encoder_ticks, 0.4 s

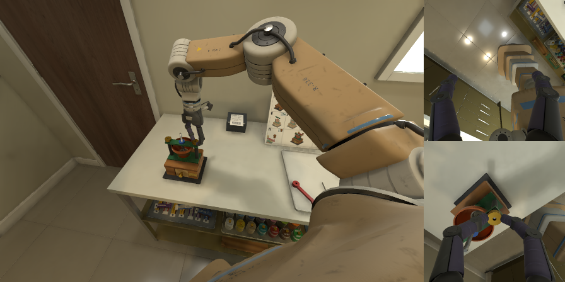R joints 113 16 -123 65 -74 30 -46, 492 -260 188, 0 0 -100, -100 -6 0, 18, tips 0 -18 145, 0 17 146. L joints 170 21 -142 99 -78 66 -131, 317 298 438, 0 0 -100, 0 -100 0, 126, tips 0 75 146, 0 -74 147. Torso joints 514. Base. Head -36 42. Camera 89 -49 590, 60 -43 -67, -58 -81 0
3331,2234,645,2789,1204,2391,1520,18,0,-18,145,0,17,146,3978,2292,428,3177,1158,2793,560,126,0,75,146,0,-74,147,514,0,0,2048,1642,2523

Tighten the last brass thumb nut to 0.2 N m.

3325,2236,664,2786,1188,2375,2102,3,0,1,137,0,-10,133,3977,2292,428,3176,1158,2793,560,126,0,75,146,0,-74,147,514,0,0,2048,1642,2523
